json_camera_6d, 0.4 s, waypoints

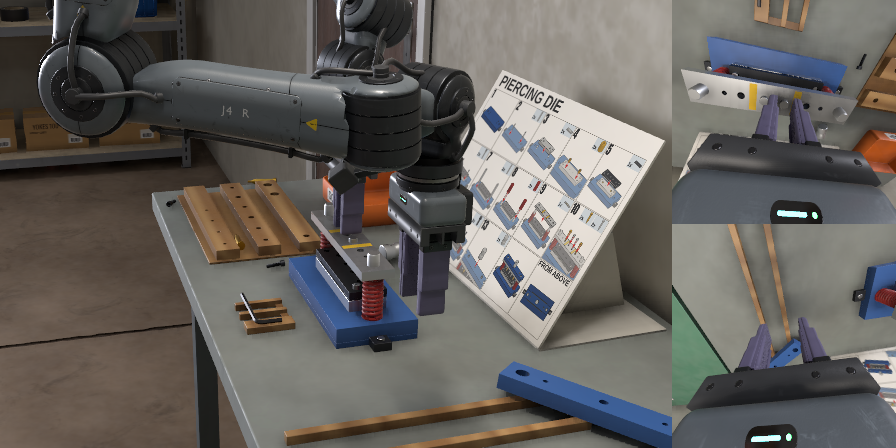R 91 73 1079, -2 94 35, -30 -34 89, 40. L 16 -4 1381, -2 94 35, -30 -34 89, 20. Base. Camera 605, 1 -94 -35
{"right": {"position": [0.091, 0.073, 1.079], "rotation": [-0.955, 0.089, -0.283, -0.296, -0.339, 0.893], "gripper": 0.040}, "left": {"position": [0.016, -0.004, 1.381], "rotation": [-0.955, 0.088, -0.282, -0.295, -0.343, 0.892], "gripper": 0.020}, "base": [0.000, 0.000, 0.000]}

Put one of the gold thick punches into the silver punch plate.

{"right": {"position": [0.091, 0.073, 1.079], "rotation": [-0.955, 0.089, -0.283, -0.296, -0.339, 0.893], "gripper": 0.040}, "left": {"position": [-0.004, -0.046, 1.392], "rotation": [-0.994, 0.022, -0.105, -0.106, -0.353, 0.930], "gripper": 0.031}, "base": [0.000, 0.000, 0.000]}
